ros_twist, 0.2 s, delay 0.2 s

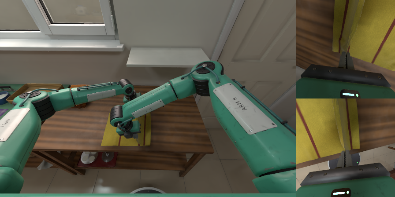R 441 71 78, 5 -26 -96, 1 -96 26, 2. L 649 68 76, 9 -27 -96, -1 96 -27, 3. Base. Head 0 45. Camera 138 2 681, 70 0 -71, 0 -100 0

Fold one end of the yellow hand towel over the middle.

right_twist: {linear: {x: -0.001, y: 0.039, z: -0.070}, angular: {x: -0.10, y: 0.00, z: 0.00}}
right_gripper: {position: 0.000}
left_twist: {linear: {x: 0.001, y: 0.035, z: -0.067}, angular: {x: -0.12, y: 0.00, z: 0.00}}
left_gripper: {position: 0.000}
cmd_vel: {linear: {x: 0.000, y: 0.000}, angular: {z: 0.00}}
head: {pan: 0.00, tilt: 0.00}
